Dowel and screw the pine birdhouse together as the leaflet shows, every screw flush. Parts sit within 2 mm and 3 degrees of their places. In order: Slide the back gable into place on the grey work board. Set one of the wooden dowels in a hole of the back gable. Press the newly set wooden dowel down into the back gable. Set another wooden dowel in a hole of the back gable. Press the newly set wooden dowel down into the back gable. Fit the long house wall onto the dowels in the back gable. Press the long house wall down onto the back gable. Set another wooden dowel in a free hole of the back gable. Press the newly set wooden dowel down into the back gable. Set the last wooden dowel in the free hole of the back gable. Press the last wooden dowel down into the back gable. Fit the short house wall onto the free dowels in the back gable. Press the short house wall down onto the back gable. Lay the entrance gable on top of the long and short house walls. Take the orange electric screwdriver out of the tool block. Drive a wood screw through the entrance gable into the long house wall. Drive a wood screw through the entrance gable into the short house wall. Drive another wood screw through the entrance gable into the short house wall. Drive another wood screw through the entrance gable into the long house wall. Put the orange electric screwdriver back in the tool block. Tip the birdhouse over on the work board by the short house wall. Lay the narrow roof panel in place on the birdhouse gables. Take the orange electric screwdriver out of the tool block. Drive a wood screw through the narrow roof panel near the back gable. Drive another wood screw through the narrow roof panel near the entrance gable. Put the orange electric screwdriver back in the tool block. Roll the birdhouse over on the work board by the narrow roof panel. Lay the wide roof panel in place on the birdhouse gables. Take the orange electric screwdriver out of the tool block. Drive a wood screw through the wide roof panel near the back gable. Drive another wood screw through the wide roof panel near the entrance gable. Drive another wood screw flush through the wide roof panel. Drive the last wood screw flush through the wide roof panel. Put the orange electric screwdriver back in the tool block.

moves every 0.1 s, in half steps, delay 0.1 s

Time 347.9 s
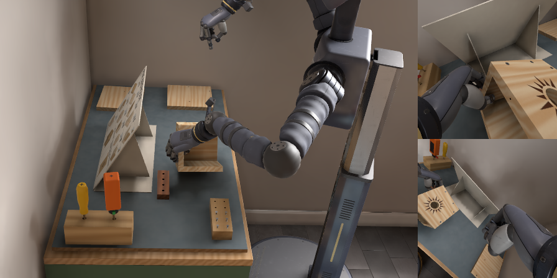C534 R519675661500600500405500468000t521544580i517548624m506544574r490540566l478538560e598606724 L499739592499595531600500501012t516467624i520439625m504440625r488441621l472443609e557686507

L500476579461500499500e397554605
L502486583458502500500e399544619
L504496580461502499500t499480493i500513496e409524622
L503502574464500499500e424510618
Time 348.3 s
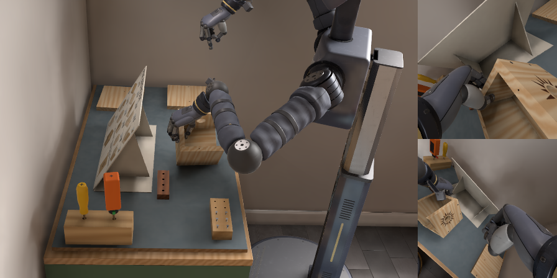C534 R519675661500600500405500468000t521544580i517548624m506544574r490540566l478538560e598606724 L499734605500600504600500501012t517466624i520438625m504440625r488441621l472443609e541694524

L502506558471500499500
L502504546476502500500t496482493i500517494m501505498
L502506538480502500500
L502508538482500502500
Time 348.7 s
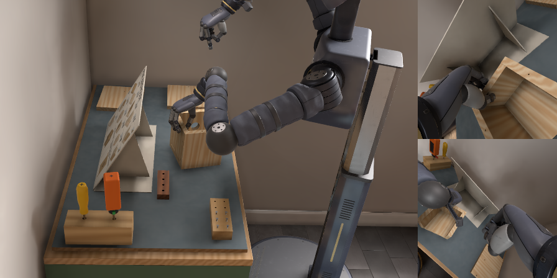C534 R519675661500600500405500468000t521544580i517548624m506544574r490540566l478538560e598606724 L499735618500598481600500501012t518466624i521436626m504441625r488442621l472443609e528696547

L500510537480500500500
L501510533483500500500
L502506521490502500500
hold
